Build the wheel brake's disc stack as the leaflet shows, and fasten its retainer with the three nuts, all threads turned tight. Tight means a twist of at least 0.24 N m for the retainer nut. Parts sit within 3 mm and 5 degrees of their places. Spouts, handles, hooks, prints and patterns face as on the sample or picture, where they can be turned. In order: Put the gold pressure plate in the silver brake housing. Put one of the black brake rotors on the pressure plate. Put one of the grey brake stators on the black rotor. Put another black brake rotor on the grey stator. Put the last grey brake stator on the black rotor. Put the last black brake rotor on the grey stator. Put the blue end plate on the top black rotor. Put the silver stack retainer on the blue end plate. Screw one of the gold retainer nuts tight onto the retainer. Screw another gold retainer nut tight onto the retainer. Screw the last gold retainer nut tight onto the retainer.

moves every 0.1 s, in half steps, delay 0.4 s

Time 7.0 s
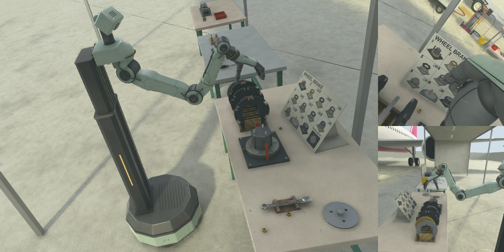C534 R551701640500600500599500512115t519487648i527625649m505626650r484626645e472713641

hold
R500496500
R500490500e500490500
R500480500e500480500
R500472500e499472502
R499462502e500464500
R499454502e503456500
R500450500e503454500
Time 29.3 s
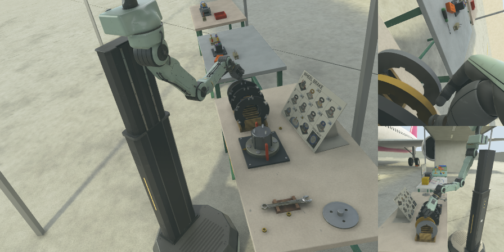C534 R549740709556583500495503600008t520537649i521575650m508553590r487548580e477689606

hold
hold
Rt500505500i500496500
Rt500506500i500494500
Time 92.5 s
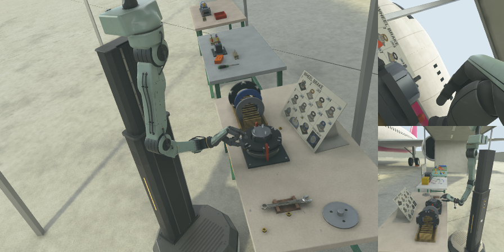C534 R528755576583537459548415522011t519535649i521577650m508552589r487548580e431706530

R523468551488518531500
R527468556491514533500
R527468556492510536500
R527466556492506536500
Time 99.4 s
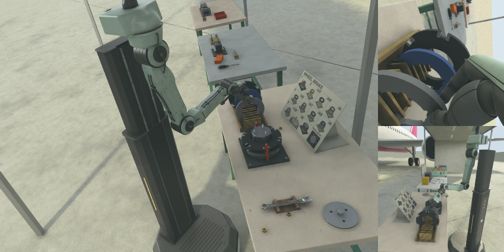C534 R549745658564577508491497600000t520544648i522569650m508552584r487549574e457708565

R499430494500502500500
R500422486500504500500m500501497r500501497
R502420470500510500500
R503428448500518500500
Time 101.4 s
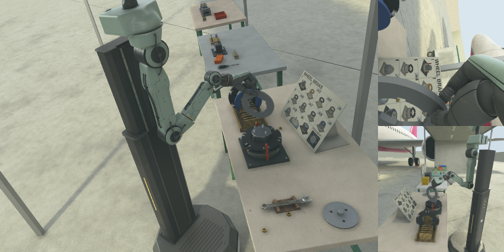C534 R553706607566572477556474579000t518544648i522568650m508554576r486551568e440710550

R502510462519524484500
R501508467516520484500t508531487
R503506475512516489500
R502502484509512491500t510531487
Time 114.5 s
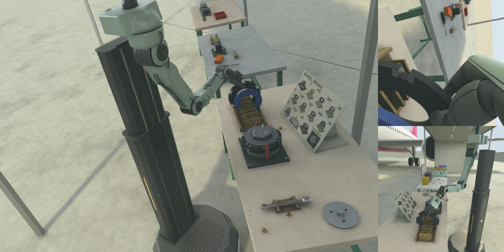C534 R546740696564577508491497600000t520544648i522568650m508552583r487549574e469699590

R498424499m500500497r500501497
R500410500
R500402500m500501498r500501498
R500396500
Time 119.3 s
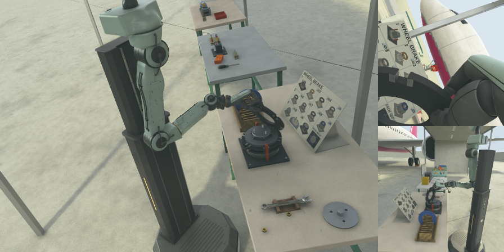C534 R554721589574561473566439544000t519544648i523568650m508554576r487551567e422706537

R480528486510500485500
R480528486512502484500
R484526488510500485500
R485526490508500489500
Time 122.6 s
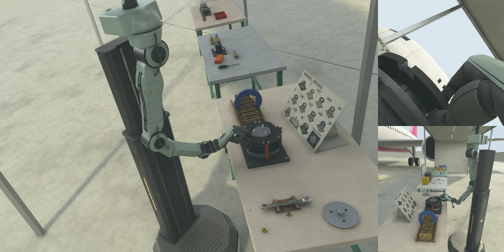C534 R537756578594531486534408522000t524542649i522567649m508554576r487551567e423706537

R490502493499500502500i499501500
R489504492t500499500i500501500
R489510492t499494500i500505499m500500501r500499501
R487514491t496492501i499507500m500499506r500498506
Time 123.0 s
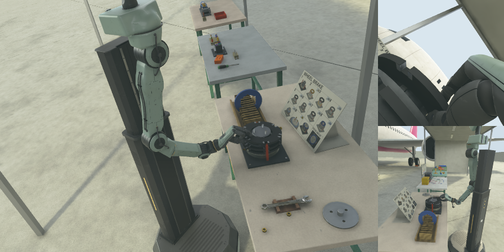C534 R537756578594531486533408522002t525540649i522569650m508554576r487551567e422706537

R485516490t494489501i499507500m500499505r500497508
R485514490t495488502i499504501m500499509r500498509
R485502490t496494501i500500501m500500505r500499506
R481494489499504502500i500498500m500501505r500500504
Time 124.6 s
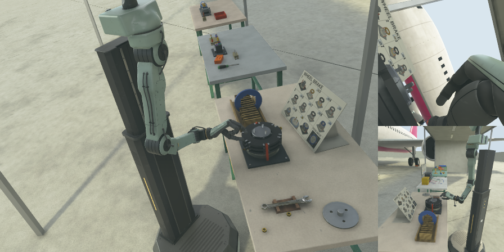C534 R529748578576543452559422523010t519535649i521577650m508552589r487548580e431706528

R529470560487502535500
R529470560490498535500
R521476547493496527500
R511488522496496512500
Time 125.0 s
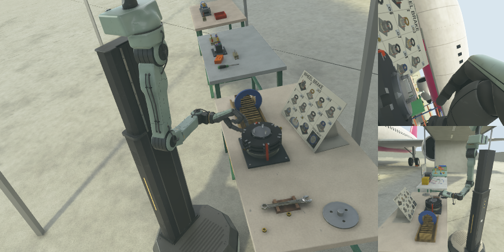C534 R533742590559553440577441524010t520536648i521577650m508552590r487548580e437709540

hold
hold
hold
hold
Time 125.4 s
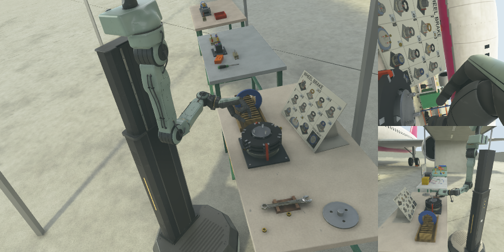C534 R538737601547561436588462528010t520536648i521577650m508552590r487548580e442710550

R512488525497494515500
R521476549494488530500
R526472560493484531500
R523478561494480530500
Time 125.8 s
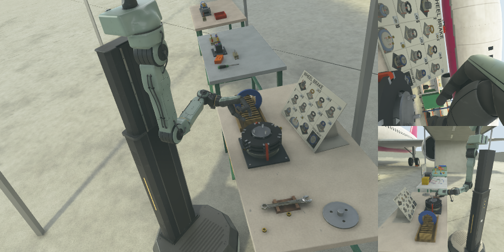C534 R538737600548561437588461529010t520536648i521577650m508552590r487548580e442710550

R518484564495476528500
R513488568497474525500
R509492570498472523500
R505496572499468522500
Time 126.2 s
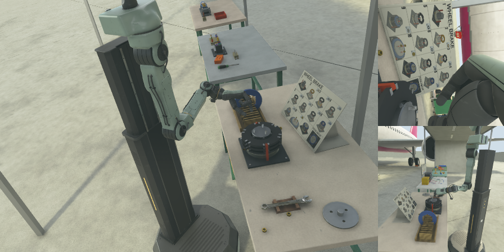C534 R543733611541567438590481539010t520536648i521577650m508552590r487548580e449709560

R504498574500468517500
R505500572501466516500
R505500569502464514500
R504498567502464511500
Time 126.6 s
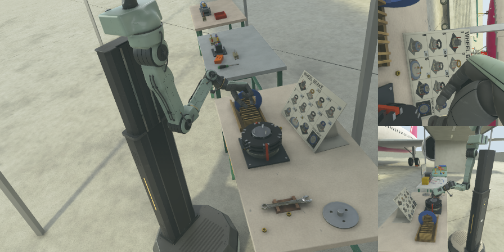C534 R545731626540573444582499557010t520536648i521577650m508552590r487548580e455708570

R503500566503464510500
R504500564505464506500
R505500562505464503500
R503500561506464502500
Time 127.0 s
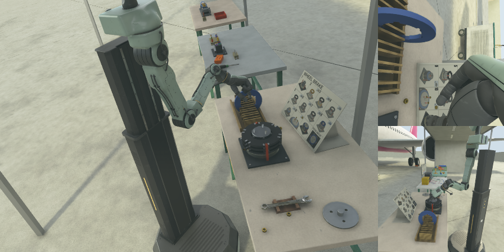C534 R547731643545577455564508576010t520536648i521577650m508552590r487548580e459706576

R502500560507464500500
R503500558507462497500
R503502558508462496500
R502502556509464494500
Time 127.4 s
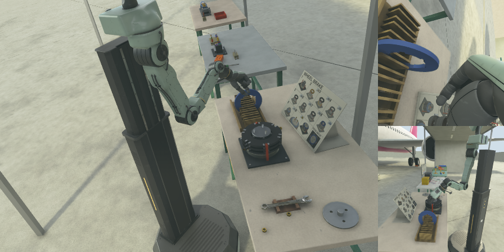C534 R548731658552580470541508591010t520536648i521577650m508552590r487548580e463704580

R505502552510466493500
R504502549509468494500
R502502536506476495500
R502502521505486496500
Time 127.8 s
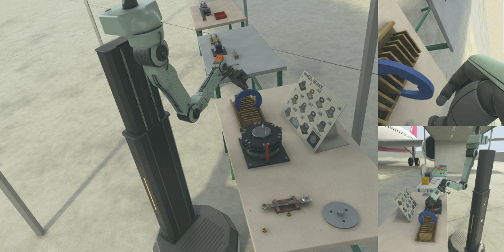C534 R549731672559580489514503599010t520536648i521577650m508552590r487548580e465703582

R500504510
R500500503503498500500
R498500499
hold
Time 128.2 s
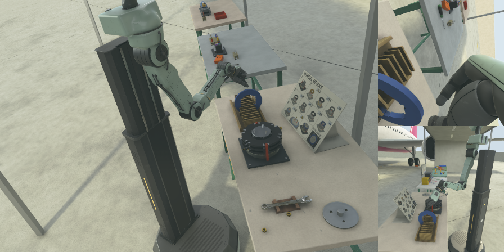C534 R550731682564577506493498600010t520536648i521577650m508552590r487548580e468702583

hold
hold
R500508500t500499500i500501500
R500518500t500504499i500495499m500500499r500500499
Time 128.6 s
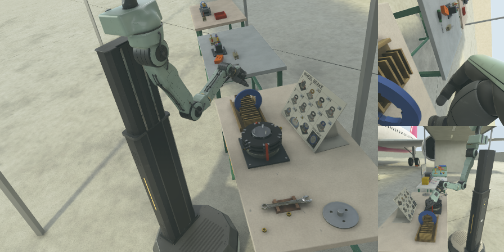C534 R550731683564576508491497600010t520536648i521577650m508552590r487548580e468702583

R500528500t500500501i500499500m500501500r500501500
R498536499t500502500i500497500m500500499r500501500
R498536499t501510498i502491498m500500497r500500498
R500534500t500501500i499500500m500500501r500499500
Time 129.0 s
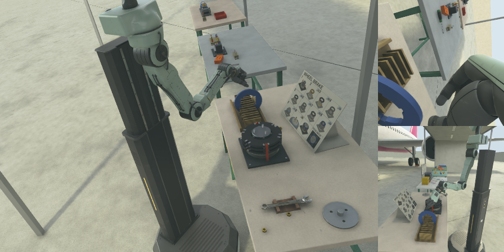C534 R550733683564576508491497600009t520536648i521576650m508552590r487548580e468702583

R500528500t499498501i499503501m500500501
R500524500m500500502
R500520500
R500512500t500499500
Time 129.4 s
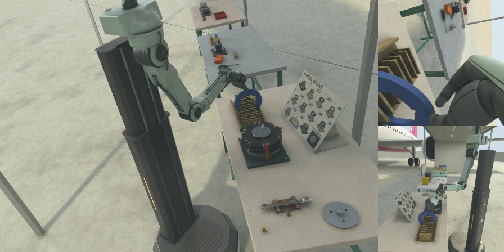C534 R550741683564577508491497600000t520542647i522569649m508552587r487549578e467703582

hold
hold
hold
hold
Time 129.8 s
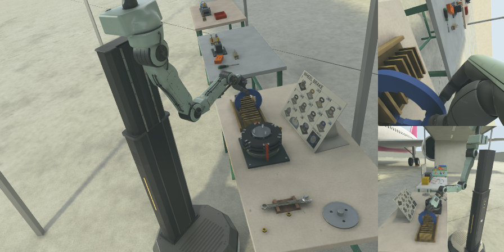C534 R550745683564576508491497600008t519537649i521575650m508552589r487548579e467703582

Rt500504500i500496500
Rt500506500i501494500
Ri501494500
Rt500505500i501494500
Rt500501499i500498499
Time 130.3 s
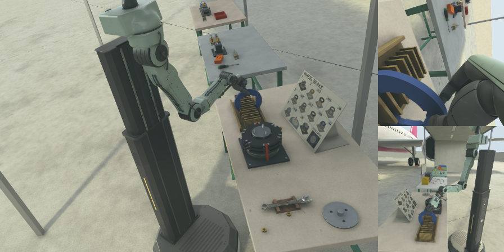C534 R550745683564576508491497600008t519537649i521575650m508552589r487548579e467703582

Rt501513496i502487495m500500498r500501499
Rt503524490i504476489m500500496r500500497
Rt504532486i506469485r500500496
R500496500m500500496
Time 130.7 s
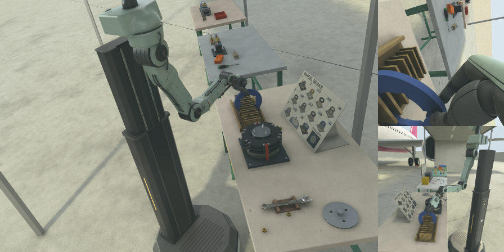C534 R550745683564576508491497600001t519541649i521570651m508552589r487548579e467703582

R498492499m500500496r500500497
R500484500m500500496r500500497
R500472500t503530487m500500496r500500497
R500454500m500500496r500501497
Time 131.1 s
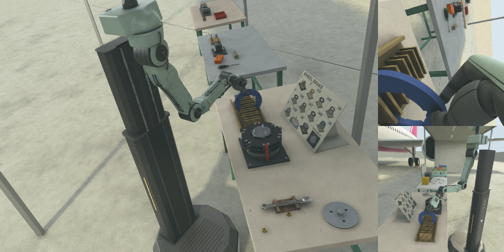C534 R550745683564577508491497600000t520544648i522568650m508553585r487548576e467703582

R498434499r500501497
R498424489498502499500m500500497r500501497
R500420476498508499500m500501497r500501497
R501430454499516502500
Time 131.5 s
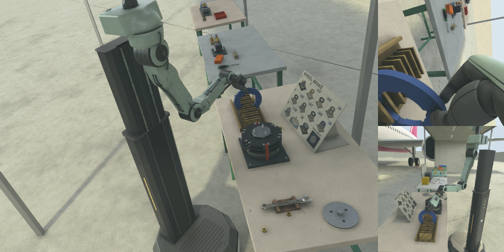C534 R550740683564577508491497600000t520544648i522568650m508553580r487548572e467703582

R501442432499524502500
R504454415500530500500r500502499
R506462404498536499500
R505466399498538499500
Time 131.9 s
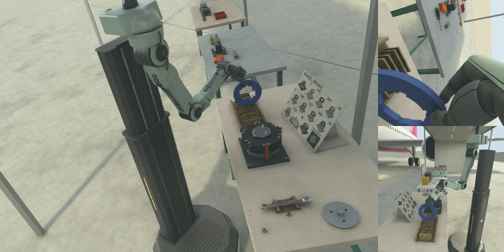C534 R550725680564576505496497600000t520544648i522568650m508553577r487550569e467703582

R505468399498538499500
R505468399497536500500
R507466397497538500500
R507468397498538499500
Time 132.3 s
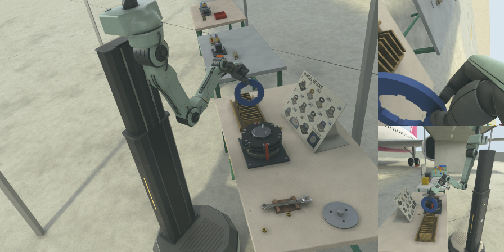C534 R551715657563577488522497597000t519544648i522568650m508554576r487552568e462706574

R507470400501536498500
R507478407503534495500
R507486417507530490500
R507496427512526486500
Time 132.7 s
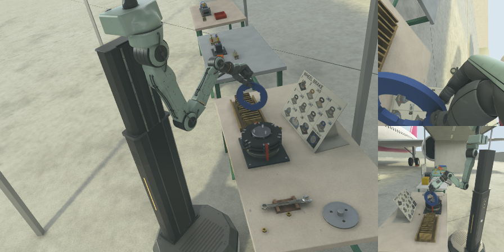C534 R552709637558577474545497589000t519544648i522568650m508554576r487552568e459707570

R508504437517522480500
R509512443520518475500
R506514446521516473500t506530487m500500499
R506514446521518473500
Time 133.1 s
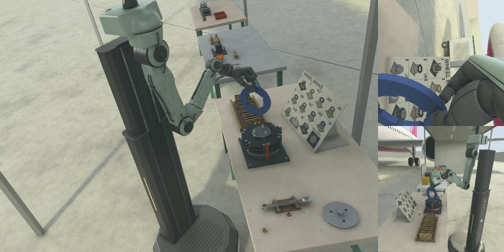C534 R554705616555576465565487575000t519544648i522568650m508554576r487552568e452709561

R508514447523518475500
R507514451522514476500
R506512457519512477500
R504510466513510482500
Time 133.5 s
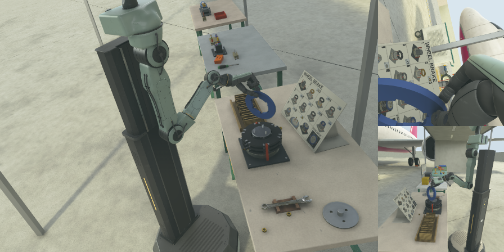C534 R556708603564570469570463561000t518544648i522568650m508554576r487552568e439709549

R503506478508508489500
R501502488506506492500t509529487
hold
Rt511529488
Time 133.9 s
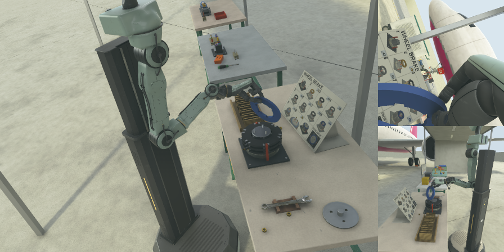C534 R558711594572564472568445548000t516544648i522568650m508554575r487552568e429708542

hold
hold
R507500505
R517506510502500501500
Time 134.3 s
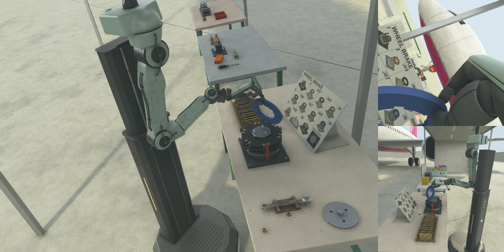C534 R558711592573562472567441545000t516544647i523568650m508554575r487552568e428708542

R524518515
R523528516503500500500
R507532507t511530487
R490530493504498498500
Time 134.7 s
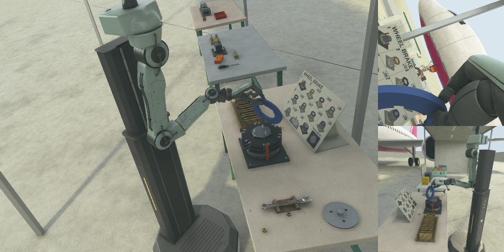C534 R559711593573562472567441545000t517544648i523568650m508554575r487552568e429708542

R472524480503498495500
R461520472505500493500
R459520471507500490500
R464522475508500489500
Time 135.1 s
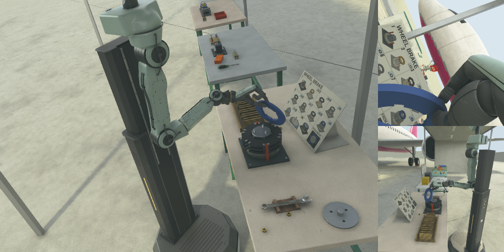C534 R563719595573563473567441544000t517544648i523568650m508554575r487552568e431708544

R469522478508500486500
R474524482509500484500
R475526483510500485500
R477526484510500485500
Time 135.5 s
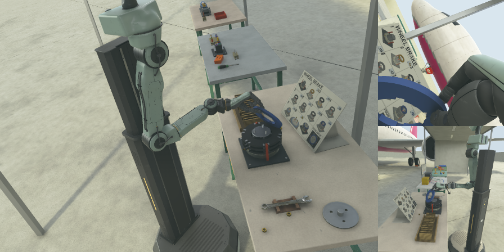C534 R554723589577559476563434541000t520544648i522568650m508554575r487552568e421706537

R480524486510500485500
R482524487510500485500
R482524487509500487500
R484524488508500489500
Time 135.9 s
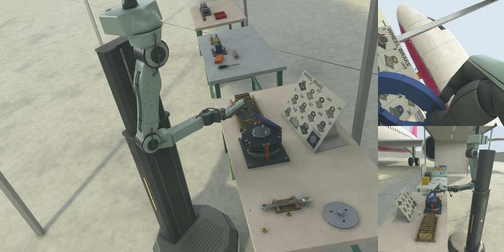C534 R549729585584551480555425536000t521544648i522568650m508554575r487552568e416704533

R485524490508502489500
R485524490508502489500
R487522491507500490500
R489522492506500492500
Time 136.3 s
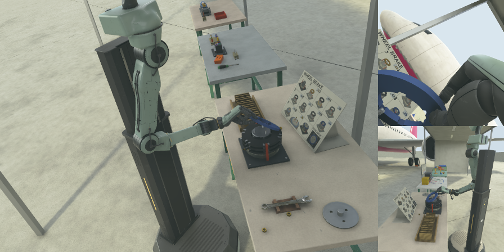C534 R545734583588544484547417531000t521543648i522568650m508554575r487552568e414703532

R489524492506500492500
R490524493507500490500
R490522493506500487500
R492522494506500487500
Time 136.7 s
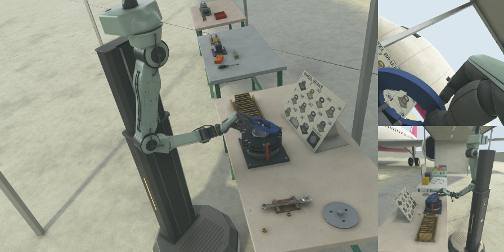C534 R542739581592537486540412526000t522543648i522568650m508554575r487552568e415703533

R492522494507500490500
R492520494506500492500
R493518495505500493500
R495518497t504531487i505471486
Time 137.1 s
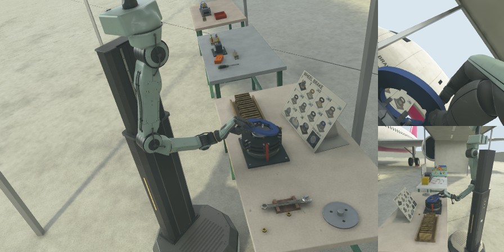C534 R540744580595529488531407521000t522543648i522568650m508554575r487552568e419705535

R495516497
R495516497500500503500
R497516498498500506500
R497516498494500508500
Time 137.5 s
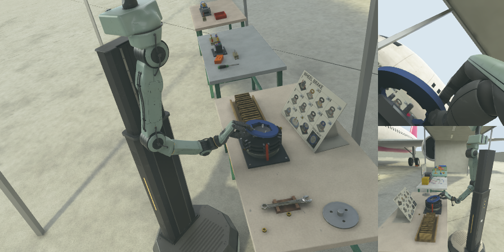C534 R539748579596525489526405518000t523543648i522568650m508554575r487552568e422706537

R498512499493500510500
R498508499493500510500t502533486i505472487
R498504499495500507500
hold
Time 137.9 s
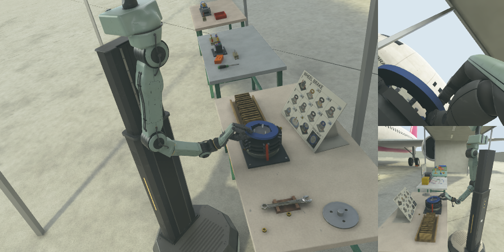C534 R538752578595527488529406520000t524542649i523567649m508554575r487552568e422706537

hold
Rt500519494i503485494
Rt500502500i500498500
R495500497t500499500i500501500
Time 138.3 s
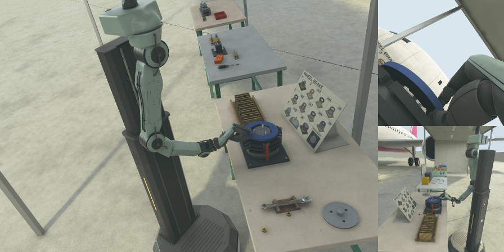C534 R538753578594531487533408523000t524541649i522566649m508554575r487552568e421706537

R493500495
R490500493t500499499i500500499
R487500491i500500499
R481498489t499494499i499503499
R480496486500502500500t497492500i499507500m500499506r500498505
